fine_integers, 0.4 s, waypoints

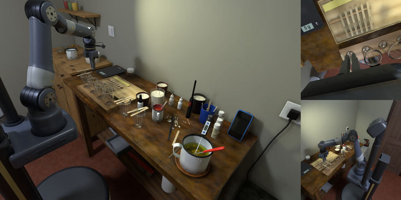R 453 227 165, 0 0 -100, -5 -100 0, 9. Base. Camera -57 -816 618, 61 58 -54, 71 -70 4
45340,22740,16477,31390,-823,-34,893,0,0,0

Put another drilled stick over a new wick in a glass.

45582,23648,16317,31392,-822,-29,599,0,-2,1
